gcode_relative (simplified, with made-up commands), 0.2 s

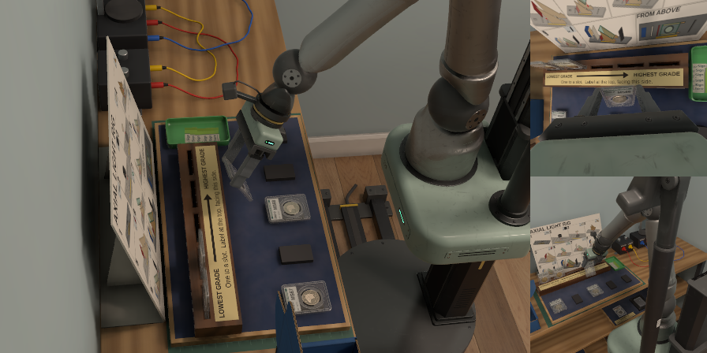R 489 91 947, 47 21 -86, 9 -98 -19, 62. Camera 642 1015 2043, -15 -63 -76, -99 14 7

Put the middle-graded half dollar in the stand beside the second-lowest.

G91 G1 X15.2 Y29.3 Z4.3 A-1.6 B-7.6 C-1.1 S51.8
